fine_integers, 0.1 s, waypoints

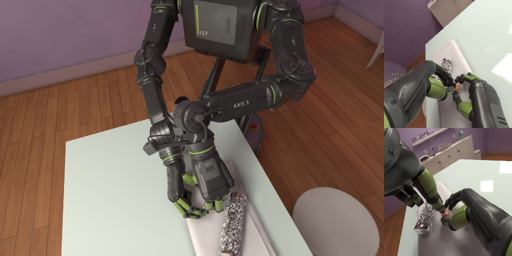R 666 229 51, 0 87 -50, 100 0 0, 23, tips 15 27 124, 24 64 125, 6 67 125, -10 43 56, -22 42 50. L 664 237 90, 0 0 -100, -64 -77 0, 9, tips 17 -34 124, 24 -58 125, 6 -59 125, -10 -40 63, -21 -39 57. Camera 866 344 655, -53 -34 -78, -46 88 -7
66614,22936,5067,-15785,-15872,-9181,2312,1512,2721,12420,2387,6383,12482,588,6682,12451,-1032,4297,5552,-2198,4159,5048,66411,23722,9042,29527,-10722,-74,901,1674,-3426,12386,2417,-5757,12527,582,-5897,12507,-973,-3995,6319,-2093,-3915,5708

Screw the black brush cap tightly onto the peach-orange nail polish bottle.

66671,22754,5062,-15929,-15884,-9097,844,1663,5337,11512,2162,5238,12117,527,5562,12072,-973,4168,5656,-2126,4077,5101,66520,23324,9099,30467,-7635,-73,0,1554,-4803,11894,2200,-4997,12313,577,-5169,12158,-972,-3999,5952,-2019,-3974,5494
